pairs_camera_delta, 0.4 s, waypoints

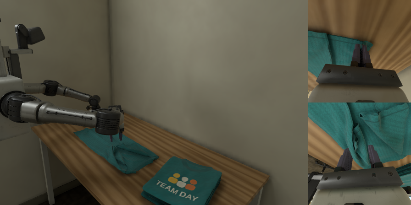R -232 217 1266, -2 96 29, 94 -8 34, 45. L -440 148 1643, 5 93 36, 73 -28 63, 4. Base. Camera 690, 3 -96 -29

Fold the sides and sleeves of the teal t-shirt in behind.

R: position x=-4 y=+5 z=+14 rotation rx=+0.4 ry=-14.8 rz=-4.5 | L: position x=+0 y=+0 z=-1 rotation rx=+0.7 ry=+0.1 rz=-0.6 grip=+1
